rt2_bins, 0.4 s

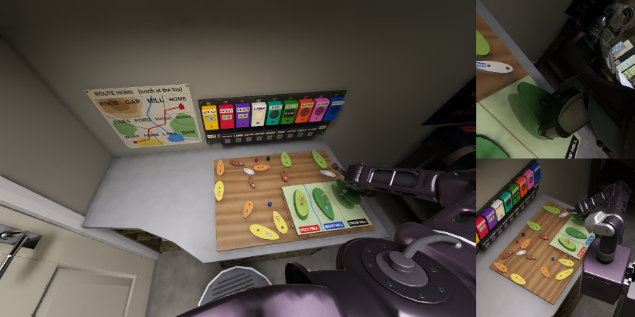R 296 -563 85, -1 0 -100, 5 -100 0, 51, tips 12 6 104, 18 69 105, 3 71 106, -10 70 102, -23 66 91. Base. Head -17 50. Camera 124 -27 680, 62 -19 -77, -29 -96 0

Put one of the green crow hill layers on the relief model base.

0 128 128 125 128 128 128 139 128 128 128 128 128 128 128 128 128 128 128 128 128 128 128 128 128 128 128 128
